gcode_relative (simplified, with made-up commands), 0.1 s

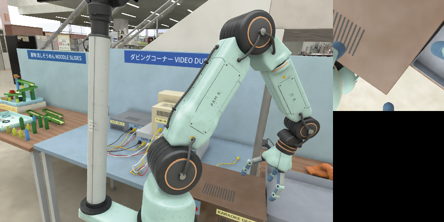R 276 -237 173, -1 29 -96, 3 -96 -29, 118, tips 0 -67 147, 58 33 147, -58 33 147. Base. Camera -441 -174 622, 87 40 -29, 43 -90 4

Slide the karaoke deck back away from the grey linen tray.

G91 G1 X0.0 Y0.0 Z0.0 A0.0 B0.0 C0.0 S118.7
M100 (base) 0.0 -2.0 0.0
